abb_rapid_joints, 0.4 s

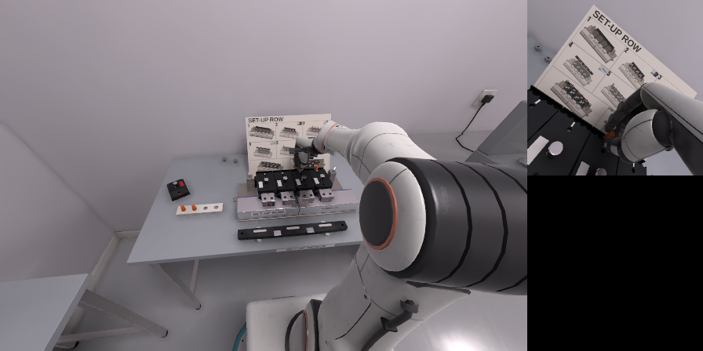R joints 14 0 116 22 26 -44, 642 -83 943, 14 0 -99, 99 1 14, 5, tips 21 52 177, 34 80 178, 9 77 178, -14 57 92, -30 55 83. Torso joints 383. Base. Head -6 42. Camera 24 147 1457, 74 -8 -67, -10 -99 0
MoveAbsJ [14.4,0.2,115.8,22.2,25.7,-44.0], vmax, fine, tool0;
g_MoveTo 4.8;
Set_thumb [21.4,52.2,176.9];
Set_index [33.7,80.0,178.3];
Set_middle [8.6,76.6,177.9];
Set_ring [-13.9,57.1,91.8];
Set_little [-30.2,55.3,83.2];
Set_torso [383.4];
Set_base [0.0,0.0,0.0];
Set_head [-6.0,42.0];

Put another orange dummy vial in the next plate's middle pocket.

MoveAbsJ [13.8,2.6,113.2,15.7,28.5,-39.2], vmax, fine, tool0;
g_MoveTo 2.0;
Set_thumb [21.3,53.9,176.5];
Set_index [32.9,78.2,177.4];
Set_middle [8.6,75.6,178.2];
Set_ring [-14.0,57.2,91.9];
Set_little [-29.9,55.2,83.3];
Set_base [-0.2,0.0,0.0];
